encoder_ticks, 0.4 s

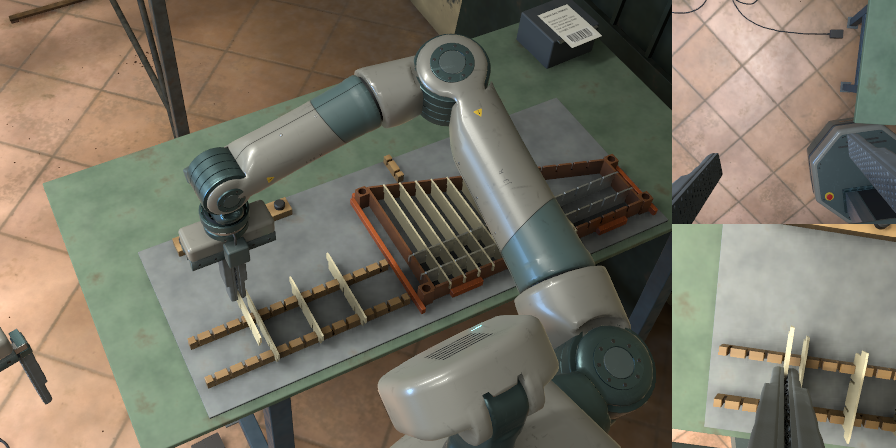R joints 109 19 -105 103 -75 78 92, 562 -24 110, 1 1 -100, -21 -98 -1, 2. L joints 129 61 -109 112 -68 97 -130, 505 365 238, 0 0 -100, 0 -100 0, 128. Torso joints 631. Base. Camera -139 324 1257, 49 -38 -79, -61 -79 0
3283,2263,857,3216,1194,2932,3094,2,3512,2737,804,3323,1280,3150,565,128,631,0,0,2048

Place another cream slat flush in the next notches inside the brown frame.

3312,2444,830,3350,1181,2944,3045,0,3512,2738,804,3322,1279,3150,564,128,631,0,0,2048
